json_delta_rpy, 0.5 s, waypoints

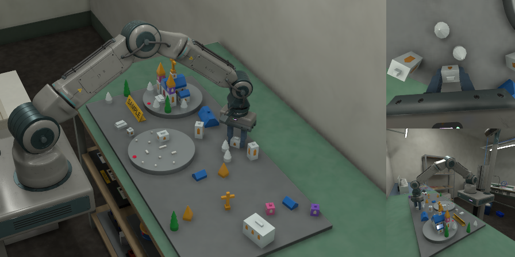R 694 -21 851, 0 0 -100, -58 81 0, 33. Base. Camera -89 -1307 2052, 35 71 -61, 90 -44 0

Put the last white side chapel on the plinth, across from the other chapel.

{"arm": {"position": {"x": -17.9, "y": 1.9, "z": 49.8}, "rotation": {"roll": 0.3, "pitch": -0.2, "yaw": 6.8}, "grip": 0.00}}
